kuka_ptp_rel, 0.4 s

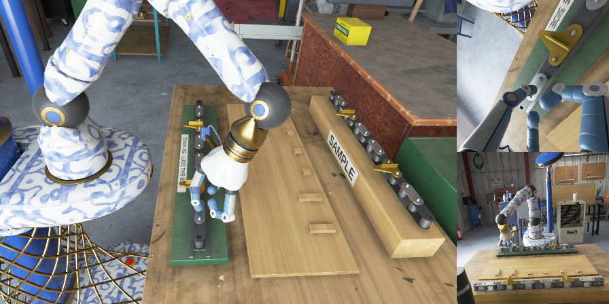R joints -2 31 -35 101 4 74 -35, 372 -197 69, -43 0 -91, 91 1 -43, 10, tips 0 0 147, 17 9 108, -17 10 108. Torso joints 503. Base. Camera 382 -628 533, 7 79 -60, 100 -5 5

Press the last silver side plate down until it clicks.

PTP_REL {A1 0.53, A2 -12.05, A3 -2.25, A4 2.31, A5 -2.46, A6 0.85, A7 -2.26}
